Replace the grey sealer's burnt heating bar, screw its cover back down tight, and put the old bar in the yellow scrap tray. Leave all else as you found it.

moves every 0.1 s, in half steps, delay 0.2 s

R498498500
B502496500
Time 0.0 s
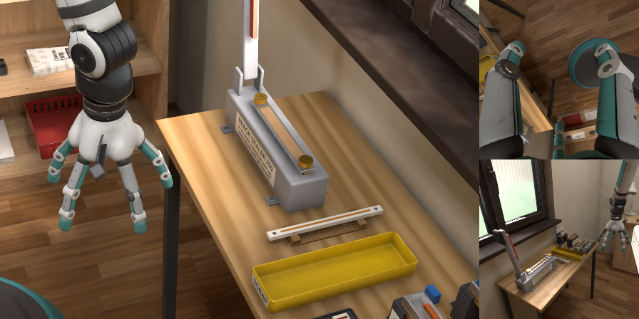C540 R465707473500600500440500580158t500410647i585472647m553573647r447573647l415472647e421557502

B506486500
B512472500
B517459500
B521451500
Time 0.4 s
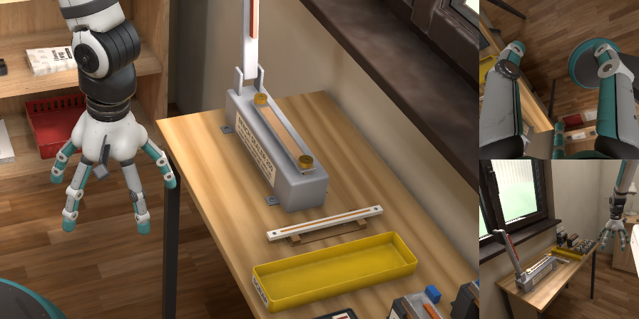C540 R469706470500600500440500580158t500410647i585472647m553573647r447573647l415472647e426557499

B522447501
B522448501
B520454500
B516463500
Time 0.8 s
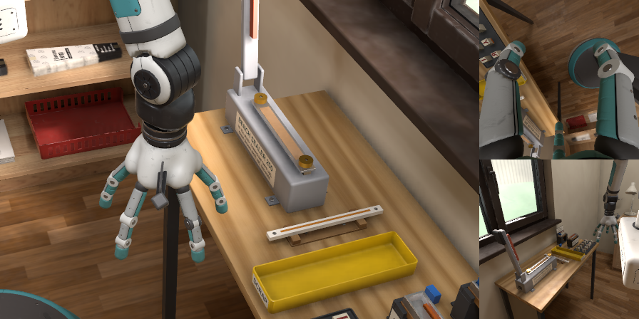C540 R492707457500600500439500580158t500410647i585472647m553573647r447573647l415472647e447557487

B511474500
B505487500
hold
hold
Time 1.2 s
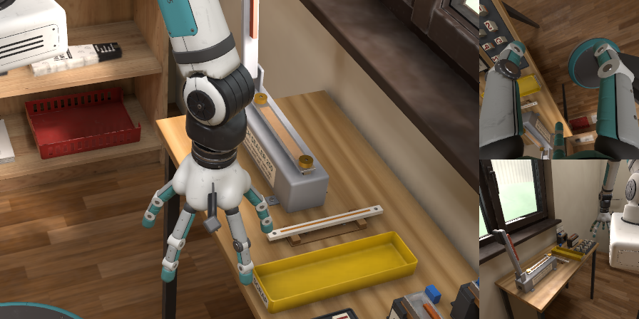C540 R504707451500600500439500580158t500410647i585472647m553573647r447573647l415472647e459557480

hold
hold
hold
hold
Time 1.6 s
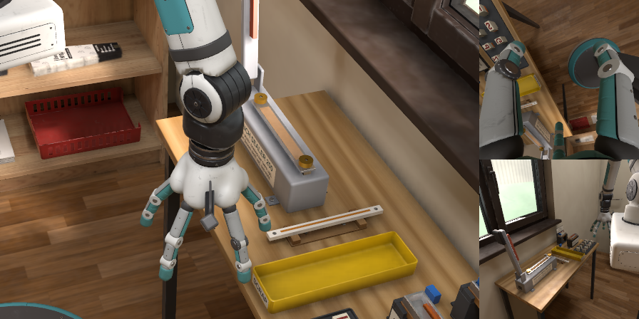C540 R503706451500600500439500580158t500410647i585472647m553573647r447573647l415472647e458557480

R498498502
hold
hold
R508500521500526500500t500501500i499500500l501500500
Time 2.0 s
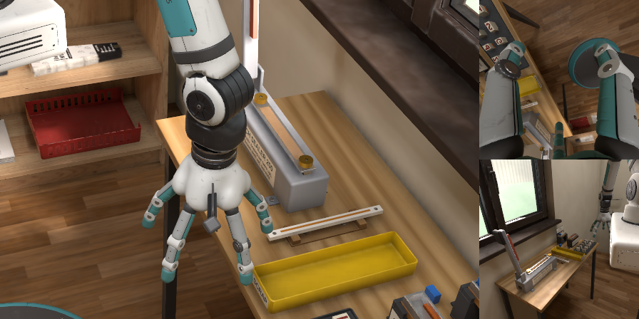C540 R503707451500600500439500580158t500410647i585472647m553573647r447573647l415472647e459557480

R518502543500556500500t500504500i496501500m498497500r502497500l504501500
R525504558500574500500t500507500i493502500m496494500r504494500l507502500
R528504564500582500500t500509500i491503500m494492500r506492500l509503500
R528506564500584500500t500510500i490503500m494491500r506491500l510503500
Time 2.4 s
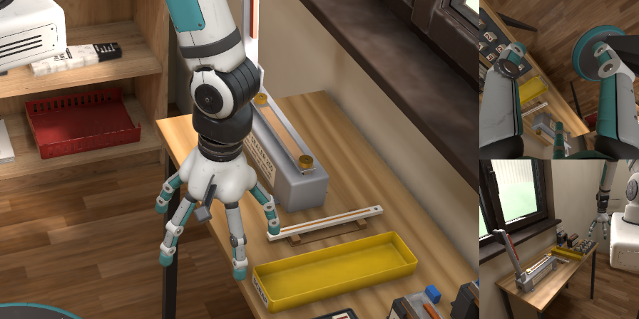C540 R507707459500600500471500596156t500414647i581473647m551569647r449569647l419473647e461557484

R528506564500586500500t500509500i490503500m494491500r506491500l510503500
R528504564500586500500t500507500i490503500m494491500r506491500l510504500
R531504565500586500500t500505500i490504500m493491500r507491500l510504500
R530504563500586498500t500505500i490504500m493491500r507491500l510504500
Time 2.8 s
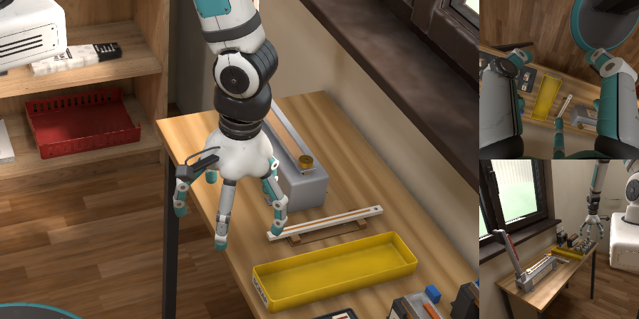C540 R513709473499600500535500594130t500426647i569477647m543558647r457558647l431477647e466558491

R528504564500586498500t500506500i490504500m493491500r507491500l510503500
R528504564502586500500t500508500i490503500m494491500r506491500l511503500
R528504564502588500500t500508500i489503500m493491500r507491500l511503500
R528504564500588500500t500509500i489503500m493491500r507491500l511504500
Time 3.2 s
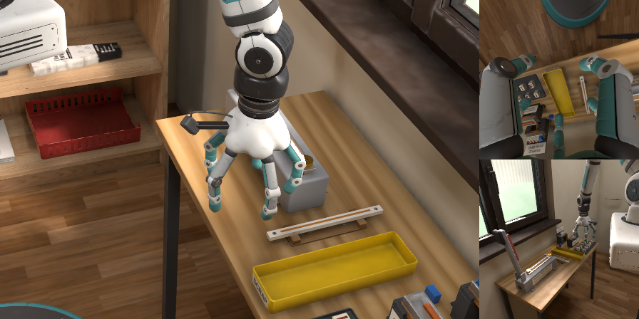C540 R520710487500600500585501553107t500434647i557482647m535548647r465548647l443482647e470560499

R528504564500586498500t500509500i489504500m493491500r507491500l511504500
R528506564502586498500t500509500i489504500m493491500r507491500l511504500
R530504561502586498500t500509500i489504500m493490500r507490500l511504500
R528504562502586500500t500510500i488504500m493490500r507490500l511504500
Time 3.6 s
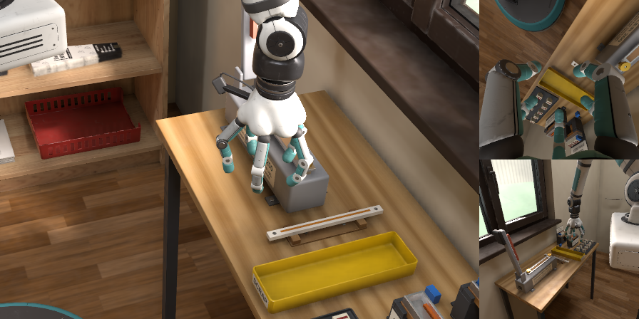C540 R527711501500600500600500490082t500445647i544486647m527537647r473537647l456486647e473562507

R528504564502586500500t500510500i494502500m497495500r503495500l506502500
R528504564500588500500t500511499i494502499m497495499r503495499l506502499
R528504564500588500500t500511499
R529504566500590498500t500502499
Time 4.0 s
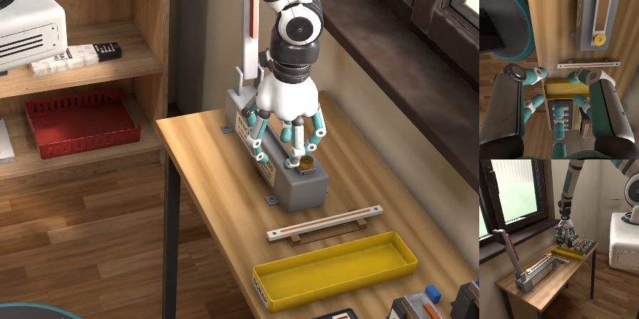C540 R534713515500600500573500431060t500457647i534489647m521529647r479529647l466489647e477566514

R531504565502590498500t500505498i490503497m494492497r506492497l510503497
R531506565502590500500t500502500i499500500m499500500r501500500l501500500
R528512560500590500500t500503501
R525524556500590498500t500502501
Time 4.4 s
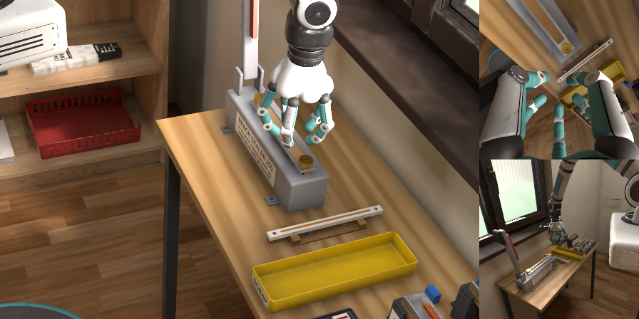C540 R541714530500600500513500401047t500464645i528491645m517523645r483523645l473491645e480570522

R518532539502572498500t500501500i499500500m499499500r501499500l501500500
R508532519502542500500t500507497i489504496m494490496r507491496l511503496
R501526504500518500500t500501500i501500500m501501500r499501500l499500500
R498518498t500503499i497501499m499498499r501497499l503501499
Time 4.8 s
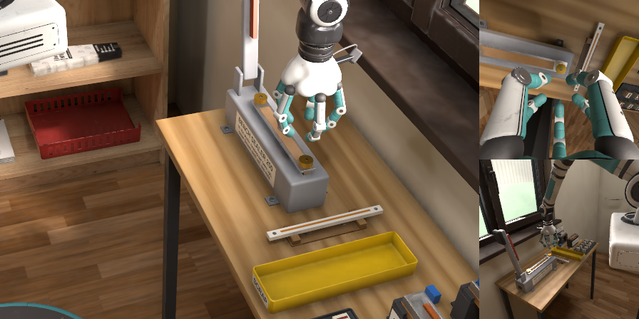C540 R545721539500600500462500407045t500467646i528491645m517524645r483524645l472491645e484577527

R498510498t500505499i494502498m496495498r504494498l506502498
Rt500500502i502499502m501501502r499501502l498499502
Rt500498501i501499501m501501501r499501501l499499501
R498498498t500505499i494502498m496495498r504495498l506502498
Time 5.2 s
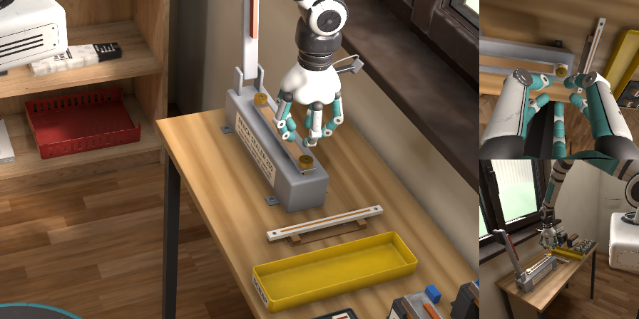C540 R545724539500600500460499408036t500471645i523493644m515520644r486520644l477492644e485579528

Rt500501500i503499501m502502501r498503501l497499501
Rt500500501
hold
hold
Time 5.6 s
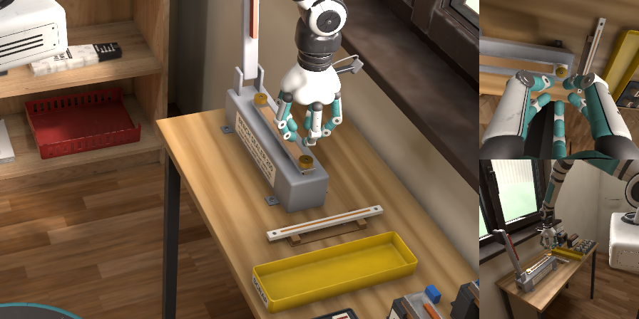C540 R545724539500600500461500408039t500471646i526491646m516522646r484522646l474491646e485579527

hold
Rm500501500
R498496498
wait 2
R498502500500506500500
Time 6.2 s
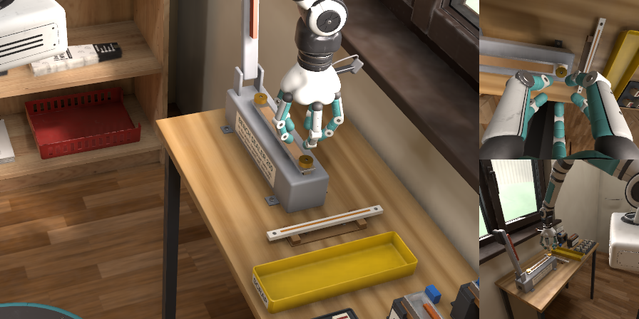C540 R545723539500600500461500408044t500470647i528491646m518524646r482524646l472491646e485579527

R502512500500526500500
R506522501500548500500
R511530502500566500500
R511536502500574500500
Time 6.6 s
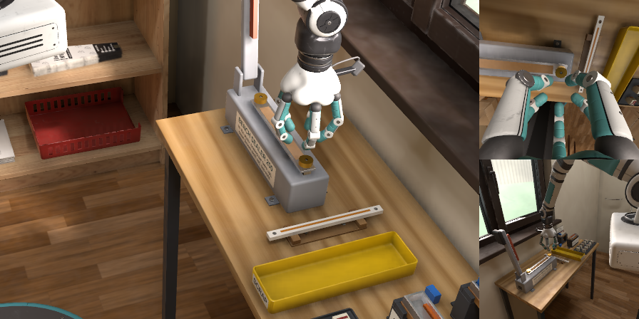C540 R545725539500600500448499414044t500470647i528491646m518524646r482524646l472491646e486581528

R511536502500570498500
R508534500500560498500t500502500i499501500m499499500r501499500l501501500
R502530500500536498500t500506500i495502500m497496500r503496500l505502500
R498526498t500509500i492503500m495493500r505493500l508503500
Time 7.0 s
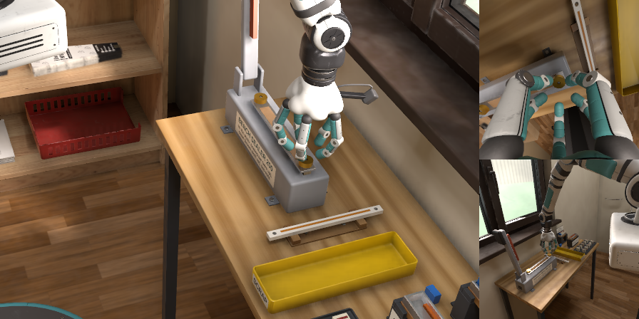C540 R548733540500600500413499452044t500470647i528491646m518524646r482524646l472491646e490589528

R498518500500502500500t500505500i493502500m494492500r506492500
R498512500t500505500m497496500r503496500
Rt500505500i495501500m497496500r503496500l505501500
Rt500505500i495501500m498497500r502497500l505501500
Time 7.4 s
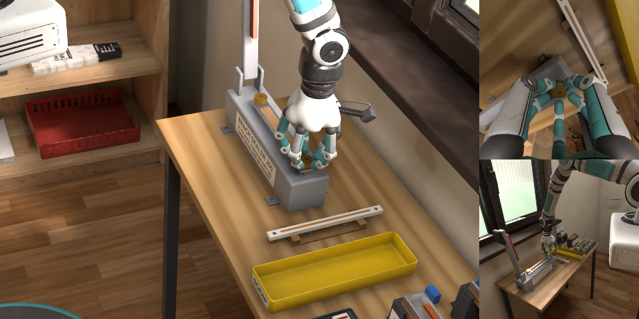C540 R548739540499600499408499462028t500478647i522493647m513518647r487518647l478493647e491593529

R498498498t500503498i495502498m497495498r503495498l505501498
Rt500509494i488504493m492488492r508489492l511504493
Rt500515490i481506487m487482486r513483486l518506487
Rt500516491i480507487r513483487l518507488
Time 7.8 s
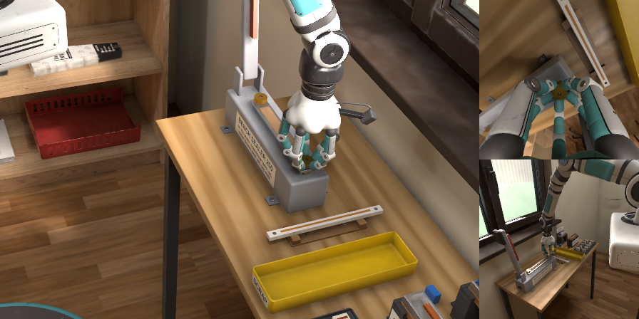C540 R548739540500600500408500461024t500480647i519494647m511516647r488516647l482494647e491593529

Ri481507488r512484488
hold
Rr511483488
Rm489482487
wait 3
R498494498
hold
hold
R498494498502456500500
R498496498502412500500
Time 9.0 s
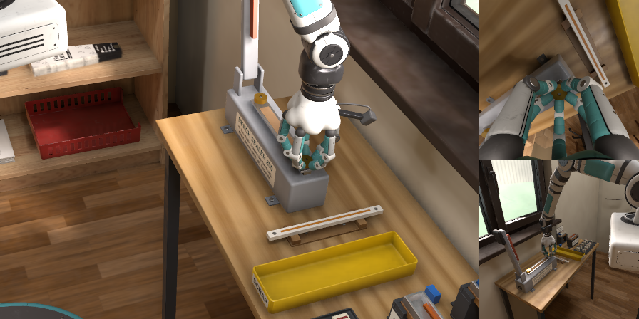C540 R548740540500600499408499461021t500481646i518494646m510515646r490515646l483494645e491593529

R498496498500396500500
R498494500500396500500i481505488m491481488l516508490
R498494500500396500500
R500496500500394500500
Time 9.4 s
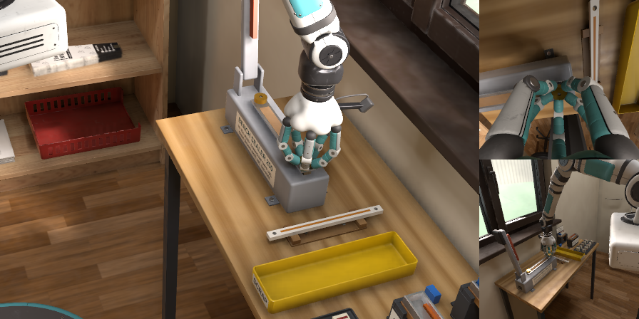C540 R548740539500600500448500415021t500481646i518495646m509516646r489514645l484493645e491593529

R498496500500394500500
R498494500500396500500m492480487l515509489
R498496500500396500500
R498496500500394500500
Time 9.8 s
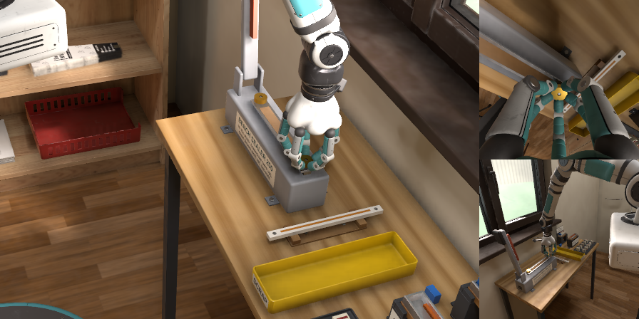C540 R548740539500600500524500403021t500481646i518495645m510516646r489514646l483493645e491593529

R498494500500394500500
R498494500500396500500
R498494500500396500500
R498494500500394502500i481504488m492480487r512484488l515509490
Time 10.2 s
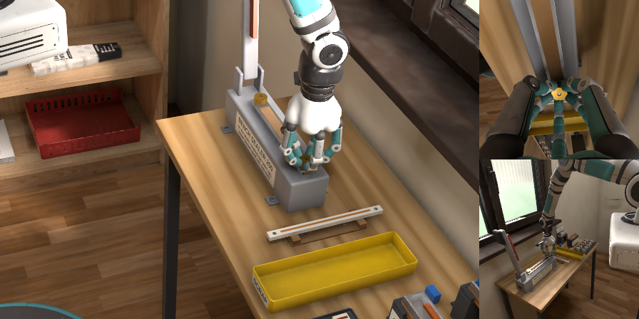C540 R548740539500600500591500458021t500481646i518494645m510515646r489514646l483494645e491593529

R498496500500394502500
R498496500500396500500
R496494501500396500500
R496494501500394500500
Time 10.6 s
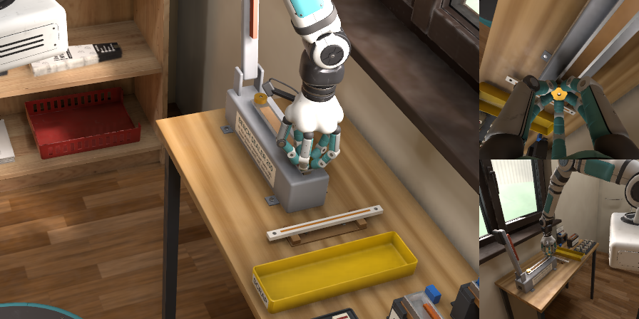C540 R548740539500600500596500526021t500481646i517493645m511515646r490515646l483494645e491593529

R496496499500394500500i482506489l516507491
R496494499500396500500
R496494499500396500500
R496496499500394500500t500515491i482508488r510482488l516505490
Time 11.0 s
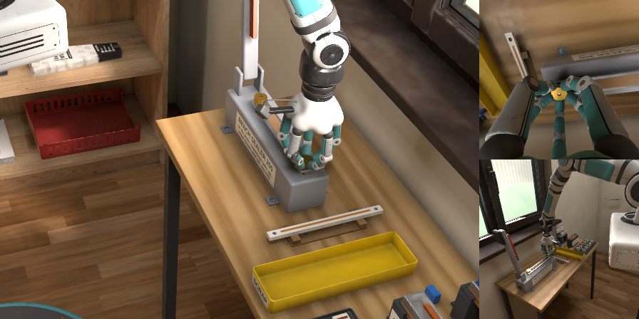C540 R548739540500600500548500587021t500481646i517493645m511514646r490515646l483495645e491593529

R498496498500394500500
R498496498500396500500
R498494498500396500500
R498494498500394500500
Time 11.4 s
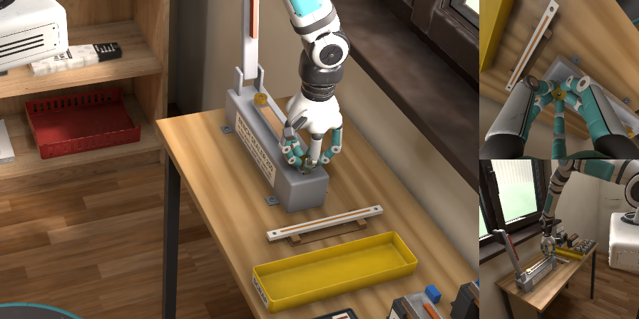C540 R548739540500600500471500596021t500481646i517494645m511515646r490515646l483494645e491593529

R498496498500394500500t500514493i484506490m491483489r509484490l514506492
R498496498500396500500t500506497i492503496m496492496r504493496l507503497
R498494498500396500500t500499500i500500501m501500500r501500500l500501500
R498496498500422500500i501500500m501500500r500501500l499500500
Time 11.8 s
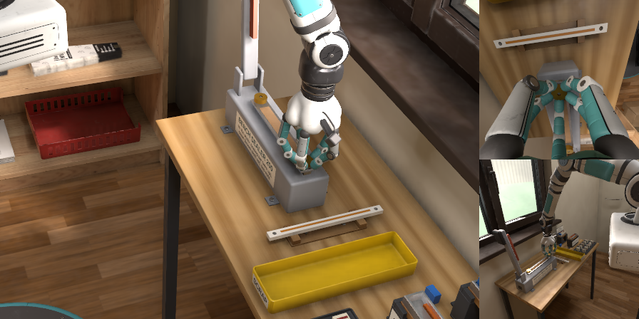C540 R548739540500600500411500547021t500480646i518494645m511515646r489515646l483494645e491593529

R498496498500466500500m501500499
R498498498500520500500t500500499i500500499m501500499r500501499l500500499
R498498498500570500500t500499499i501499499m501501499r499501499l499500499
R498498500500598500500t500498499i502499499m501502500r499502499l498500499
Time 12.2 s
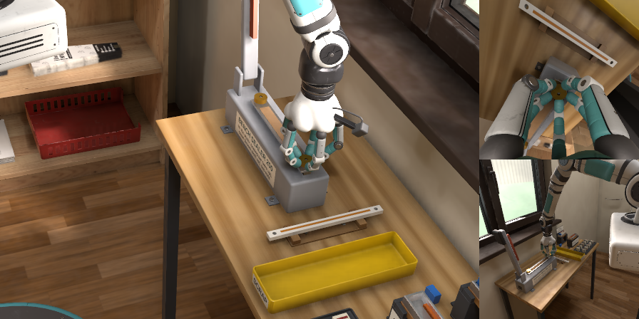C540 R548739539500600500400500506025t500478646i519493646m512517646r488516646l481493646e491592529

R500498500500604500500t500498500i503499499
R500498500500604500500t500499500i502500500m501501500r499501500
R498498498500604498500m501501500
R498498498500606498500t500499501i501500501m501501501r499501501l499499501
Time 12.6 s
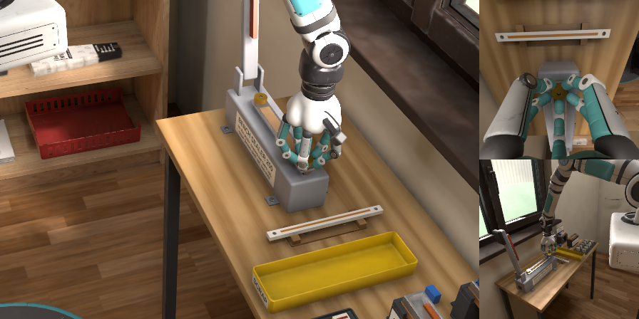C540 R548739539500600500429500570029t500477646i521492645m513518646r488518645l479493645e491593528

R498498500500606500500i501500501m501502501r498502501l498499501
R498498500500604500500i501500501
R498498500500604500500
R498498498500604500500
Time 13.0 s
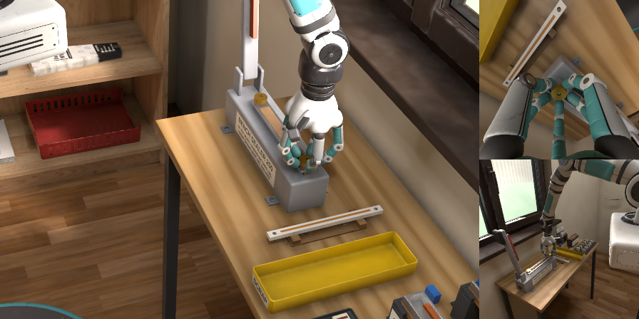C540 R548739539500600500501500600032t500476646i523492646m514519646r486519646l478493646e491592529

R498498498500606500500
R498498498500606500500
R498498500500604500500
R500498500500604500500
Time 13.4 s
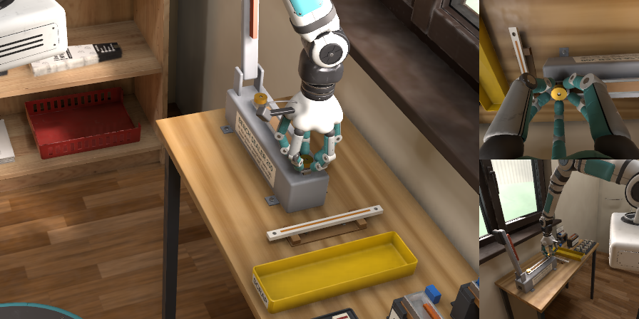C540 R548739539500600500572500569033t500476647i523492646m514520646r485520646l477492646e491592529

R500498498500604500500m501500500
R498498498500604500500
R498498498500606498500
R498498500500606498500
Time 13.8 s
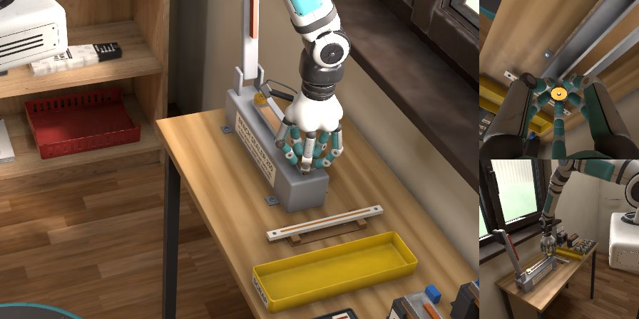C540 R548739539499600500600501498033t500475647i523492646m514520646r485520646l477492646e491593529

R498498500500604500500
R498498500502604500500
R500498498500604498500
R498498498500606500500
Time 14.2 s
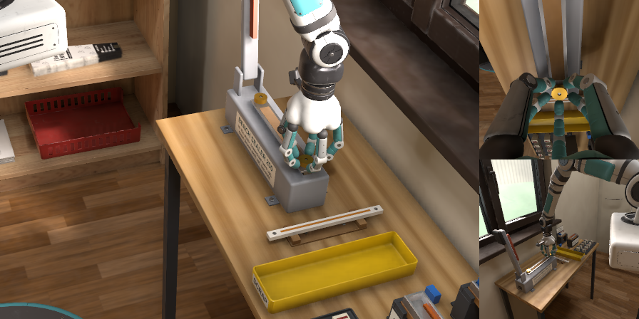C540 R548739540500600500561500420034t500475647i523492646m515520646r485520646l477492646e491592529

R498498500500606500500
R498498498500604500500
R498498500500604500500t500503500i498501500m498498500r501498500l502501500
R498498500500604498500t500505500i496501500m497496500r502497500l503501500
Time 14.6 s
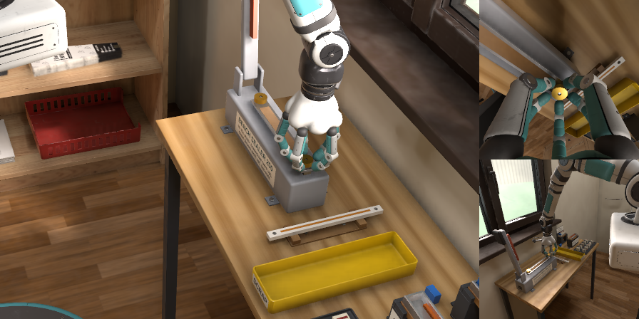C540 R548739539500600500485500401034t500475647i523492646m515520646r485520646l477492646e491592529

R498498500500588498500t500505500r503497500
R498498498500548500500t500505500i496501500m497496500r503496500l504501500
Rt500501500i496502500m499500500r503496500
Rl504501500
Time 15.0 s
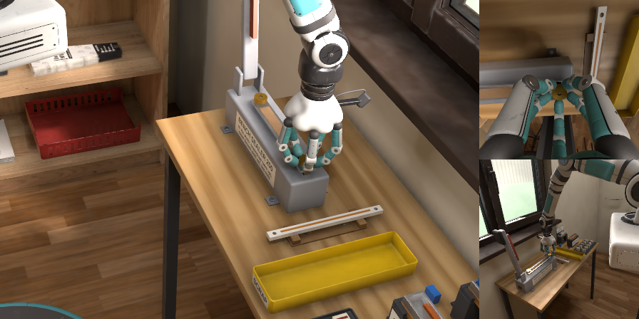C540 R548739540500600500433500426026t500480647i520493646m513517647r487518646l480493646e491592529

R498500498500500500500t500506497i494502497m495494496r503495497l505502497
Rt500513494i486505492m490486491r508489492l512505493
R498500498500484500500t500518490i479507486m486480486r512483487l519507487
R498498498500442500500
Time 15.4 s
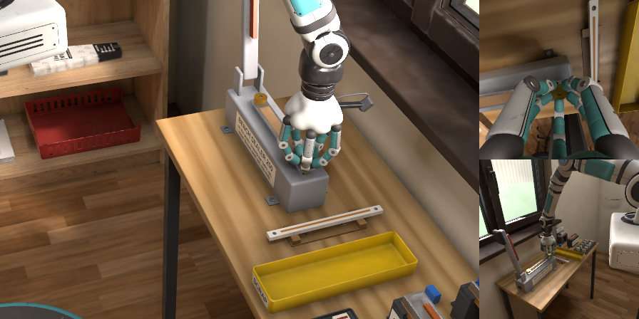C540 R548739540500600500431500427022t500481647i518494647m512516646r489515646l482494646e491593529

R498498498500408500500m488481487
R498496498500396500500
R498496498500396500500t500516491i480505487l517508489
R498496498500396500500
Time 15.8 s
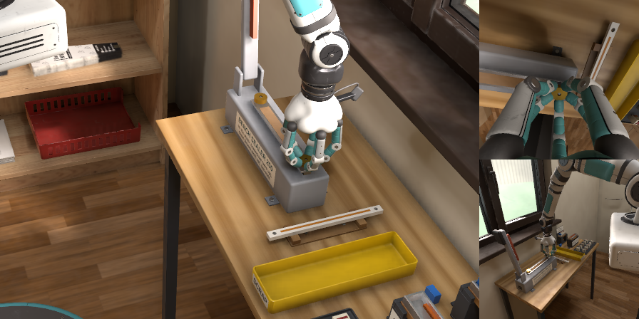C540 R548739539500600500493500400021t500482646i518495646m510516646r489514646l483493645e491592529

R498496500500396500500
R498496500500394500500m490480487r512484488
R498496500500394500500
R498496500500396500500
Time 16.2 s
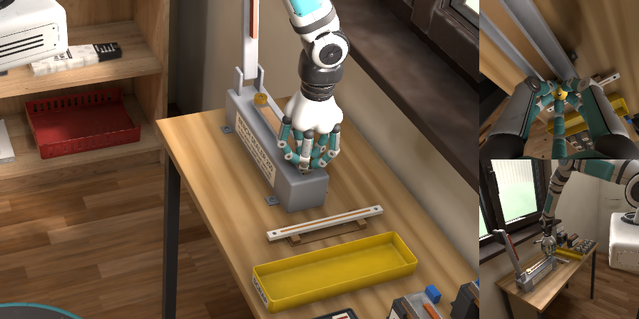C540 R548739539500600500566500425021t500482646i518495646m511516646r490515646l483494645e491592529

R498496500500396502500
R498496500500394502500
R498496500500394500500
R498496500500396500500
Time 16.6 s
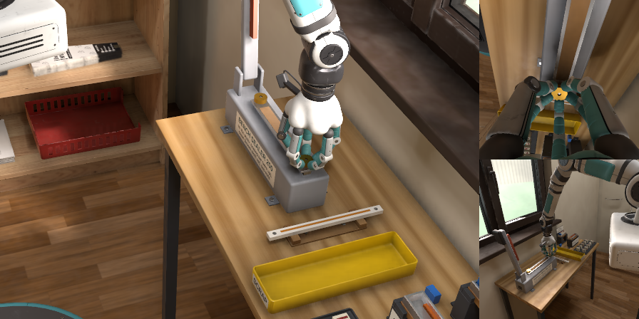C540 R548739539499600500599501485021t500482646i518495646m511516646r490515646l483494645e491593528

R498496500500396500500
R498496500500394500500i480504488m490480487l517508489
R498496500500394500500
R498496500500396500500
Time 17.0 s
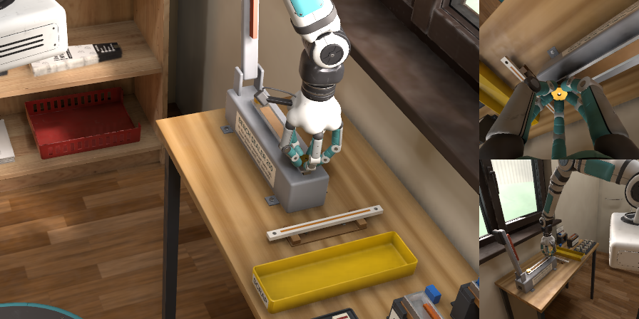C540 R548739539500600500580500560021t500482646i518494646m511516646r490515646l483494645e491593529

R496496501500396500500
R496496501500394500500
R496496499500394500500
R496496499500396500500
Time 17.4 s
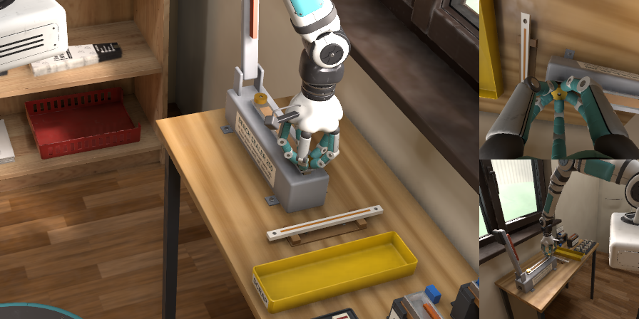C540 R548739539500600500513500599021t500482646i518494646m512515646r490515646l483494645e491592529

R496496499500396500500
R498496498500394500500
R498496498500394500500
R498496498500396500500t500512494i485503492m493485492r509488492l512506493
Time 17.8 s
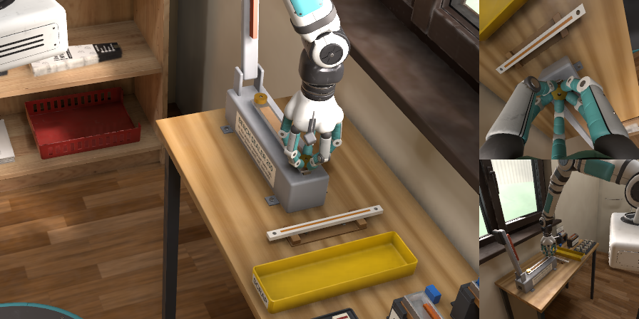C540 R548739540500600500438500578021t500482646i518494646m512515646r490515646l483494645e491592529

R498496498500396500500t500503498i495501498m498496498r503496498l504502498
R498496498500402500500t500499500i501500500m500501500r499500500l499500500
R498498498500438500500
R498498498500486500500i500500499m501500499r500501499
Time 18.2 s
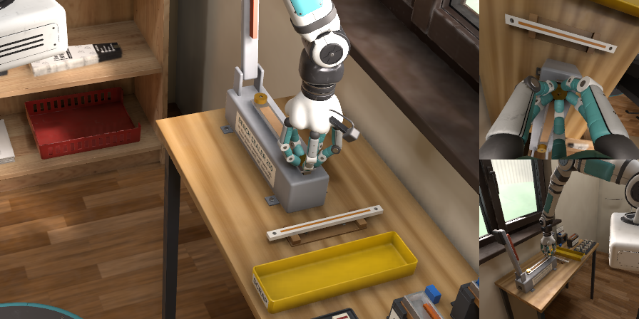C540 R548739540500600500401500513023t500480647i519494646m512517647r489515646l482493646e491592529

R498498498500542500500t500499499i500499499m501500499l500500499
R498498498500584500500t500497500i503498500m503502500r499503500l497500500
R498498498500602500500t500496499i504499500r498503500l497499499
R498498500500604500500i502499500m501502500l497499500
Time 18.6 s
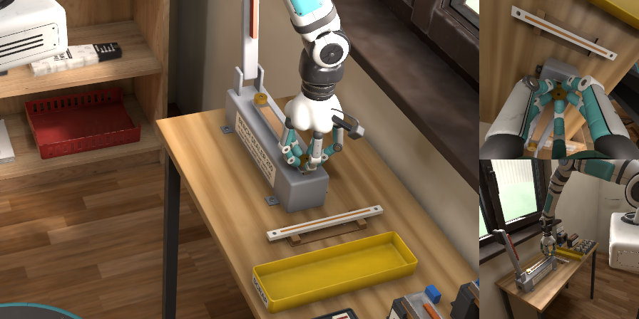C540 R548739539500600500406500535027t500478647i520493646m513517646r488517646l480493645e491592528

R498498500500604500500t500499500i501500500r499501500l499500500
R498498500500606498500
R500498500500606498500l500500501
R500498500500604500500i501500501m500501501r499501501l499500501
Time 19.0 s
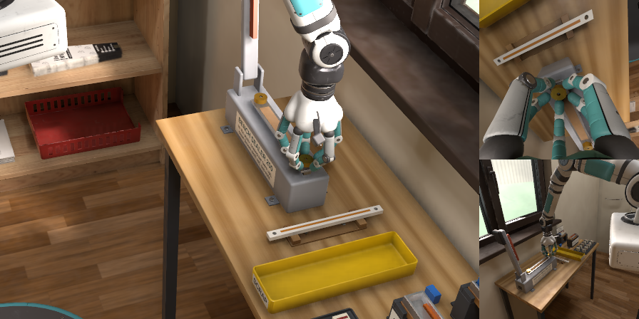C540 R548739539500600500460500592032t500476646i522492646m514519646r487519646l478493645e491592529

R498498498500604500500t500499500
R498498498500604500500
R498498500500604500500
R498498500500606500500
